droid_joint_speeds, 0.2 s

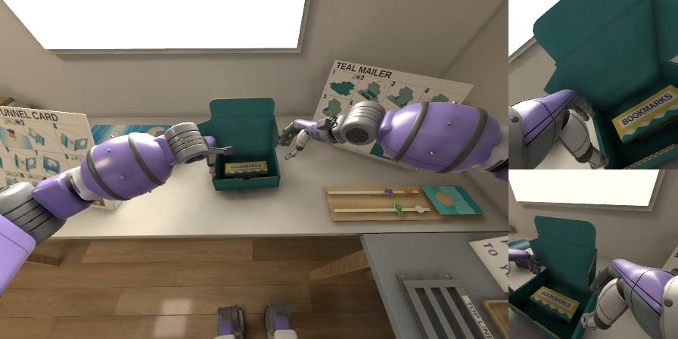R joints 93 61 -87 111 63 -34 61, 511 -128 940, -6 50 -86, 99 13 0, 45, tips 15 17 125, 21 76 125, 4 77 125, -12 78 122. L joints 76 39 -71 111 27 -81 71, 515 107 884, 0 -1 -100, -100 -7 0, 69, tips 14 -4 125, 21 -87 126, 4 -89 125, -12 -90 122. Torso joints 453. Base. Camera 147 -6 1330, 59 -4 -80, -7 -100 0

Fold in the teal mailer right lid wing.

[0.44, -0.05, 0.13, 0.05, 0.04, -0.80, -0.05, 0.53, 0.000, 0.000, 0.000, 0.000, 0.000, 0.000, 0.000, 0.000, 0.000, 0.000, 0.000, 0.000, 0.00, 0.00, 0.00, 0.00, 0.00, 0.00, 0.00, 0.44, 0.000, -0.025, 0.000, 0.001, 0.015, -0.001, 0.000, 0.005, 0.000, 0.000, 0.000, 0.000, 0.000, 0.000, 0.000, 0.00]
